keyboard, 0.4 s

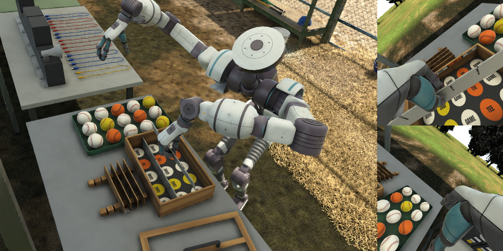R -288 827 1487, 0 100 -1, -76 0 -65, 119, tips 21 -14 152, 30 130 154, 6 130 155. L 34 1010 997, 19 98 7, 87 -20 45, 0, tips 22 -47 153, 33 -67 154, 9 -66 154. Base. Camera 1170, 7 65 76, 99 -11 0

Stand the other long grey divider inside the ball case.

L> d14 f13 w24 e1 l1
